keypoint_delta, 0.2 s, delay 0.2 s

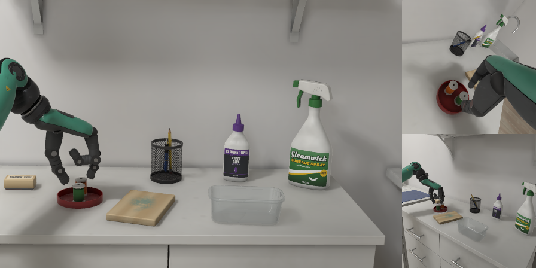R -259 432 1287, 10 99 4, 91 -11 41, 21, tips 22 29 153, 22 88 154, 9 54 92. Camera 1355, 1 25 97, 100 -4 0

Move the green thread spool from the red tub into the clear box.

R500522502513499506485502494t500509500i501491500m500500501
